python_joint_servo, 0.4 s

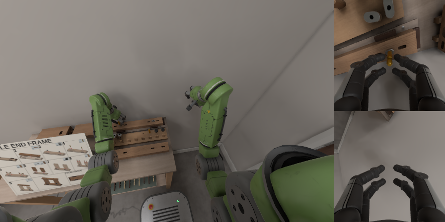R joints 5 -9 61 105 121 147 78, 539 -236 1176, 70 -6 -71, 58 63 52, 18, tips 18 -17 146, 18 17 146, -18 17 147, -18 -17 147. L joints 7 25 19 72 137 134 14, 633 236 940, 20 -8 -98, 37 93 0, 18, tips 19 17 146, 18 -17 146, -18 -15 146, -18 15 146. Torso joints 742. Base. Camera 111 -13 1586, 65 -11 -75, -17 -98 0
right.servo_j([0.086, -0.154, 1.069, 1.826, 2.107, 2.566, 1.359])
right.gripper.move(0.018)
right.move_thumb(0.018, -0.017, 0.146)
right.move_index(0.018, 0.017, 0.146)
right.move_middle(-0.018, 0.017, 0.147)
right.move_ring(-0.018, -0.017, 0.147)
left.servo_j([0.116, 0.438, 0.339, 1.262, 2.385, 2.334, 0.249])
left.gripper.move(0.018)
left.move_thumb(0.019, 0.017, 0.146)
left.move_index(0.018, -0.017, 0.146)
left.move_middle(-0.018, -0.015, 0.146)
left.move_ring(-0.018, 0.015, 0.146)
torso.move(0.742)
base.move(0.000, 0.000, 0.000)

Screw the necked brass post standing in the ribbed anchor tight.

right.move_thumb(0.018, -0.017, 0.147)
right.move_index(0.018, 0.017, 0.147)
left.servo_j([0.052, 0.469, 0.276, 1.301, 2.164, 2.351, 1.137])
left.gripper.move(0.021)
left.move_thumb(0.019, 0.019, 0.146)
left.move_index(0.018, -0.018, 0.147)
left.move_middle(-0.018, -0.017, 0.146)
left.move_ring(-0.018, 0.017, 0.146)
